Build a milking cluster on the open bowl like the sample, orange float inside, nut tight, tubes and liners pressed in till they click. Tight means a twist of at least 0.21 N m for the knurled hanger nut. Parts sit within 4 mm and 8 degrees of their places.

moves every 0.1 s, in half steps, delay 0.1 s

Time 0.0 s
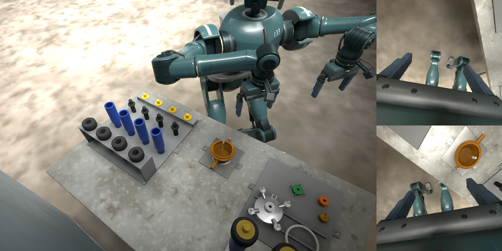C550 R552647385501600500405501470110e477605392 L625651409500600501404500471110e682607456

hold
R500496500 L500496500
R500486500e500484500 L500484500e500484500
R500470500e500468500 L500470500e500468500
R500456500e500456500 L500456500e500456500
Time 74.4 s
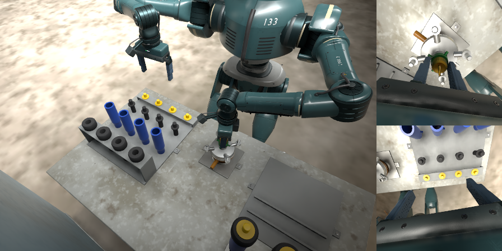C550 R463630418500600500411500546110e429588484 L525676372500600500517500599037e594600347

L500502500500464500500
L500500500500420500500
L500500500500392500500
L500500500499384502500
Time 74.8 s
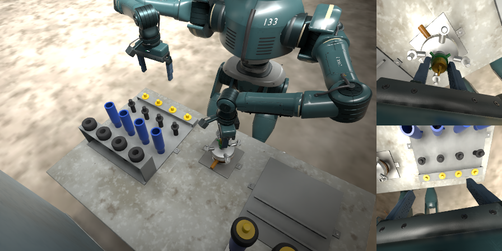C550 R463630418500600500411500546110e429588484 L525676371500600500480500598037e594600347

L500500500499384502500
L502500501502384501500e500498500
L502500501502384501500
L500500500500384500500
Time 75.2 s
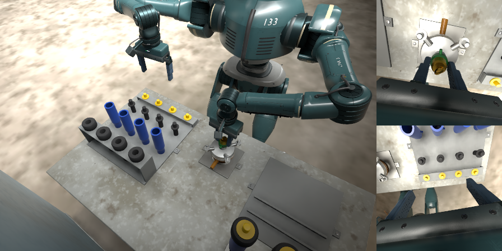C550 R463630418500600500411500546110e429588484 L526676371500600500414500552037e594601347

L499500502500384500500
L500500500499384502500
L500500500499384502500
L500500500501384503500
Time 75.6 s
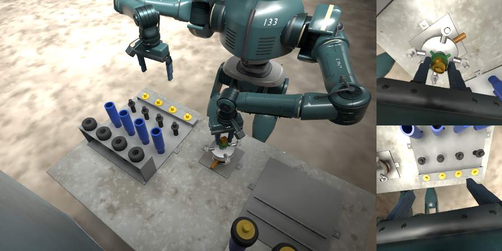C550 R463630418500600500411500546110e429588484 L526676372500600500404500472037e594603347

L500500500502386501500
L500500500500384500500
L500500500500384500500
L500500500499384502500
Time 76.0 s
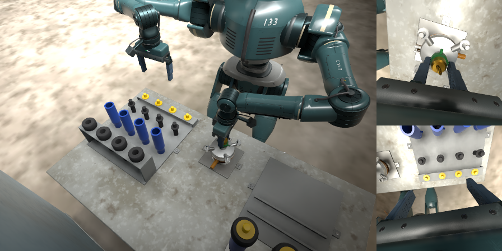C550 R463630418500600500411500546110e429588484 L525676372500600500456500410037e595605347

L501500498499384502500e502508501
L500500500501384503500
L500500500502384501500
L500500500502384501500
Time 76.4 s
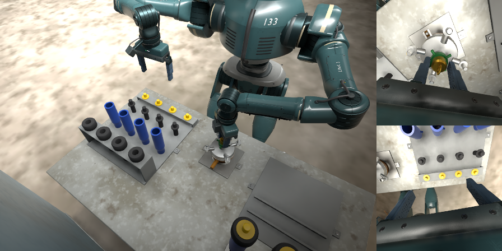C550 R463630418500600500411500546110e429588484 L525676372500600500536500407037e595607347

L500500500500384500500e497506501
L500500500500384500500
L500500500500384500500
L500500500499386502500
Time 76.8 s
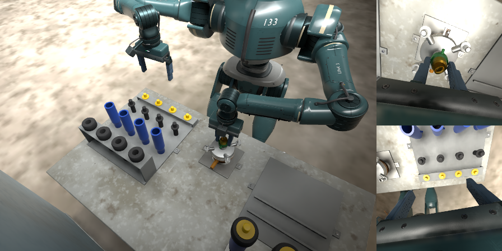C550 R463630418500600500411500546110e429588484 L525676372500600500593500463037e596609347

L500502500500384500500
L500500500500384500500
L500500500500384500500e502508501
L500500500499388502500
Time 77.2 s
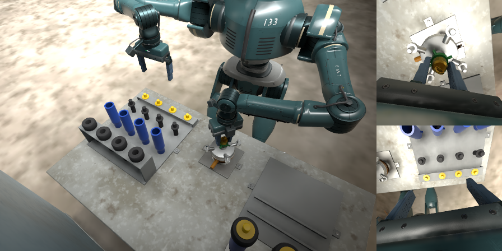C550 R463630418500600500411500546110e429588484 L525676372500600500590500543037e596612348

L500500500499422502500
L500500500502464501500
hold
L500500500500500500489
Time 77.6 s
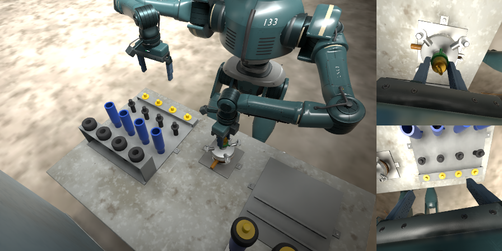C550 R463630418500600500411500546110e429588484 L525676372500600500561500579037e597614348

hold
hold
hold
L500500500500504500500
L500500500500538500500
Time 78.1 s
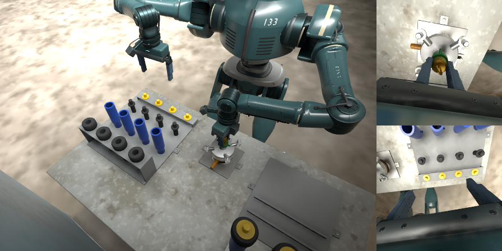C550 R463630418500600500411500546110e429588484 L526676372500600500562500579030e597614348

L500500500500580500500
L500500500498608499500
L500500500498614499500
L500500500498616499500
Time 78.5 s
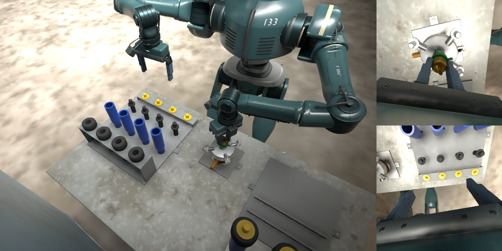C550 R463630418500600500411500546110e429588484 L526676372500600500591500542029e597612347

L500500500501616498500e492482499
L500500500499616497500
L500500500498616499500
L500500500498616499500
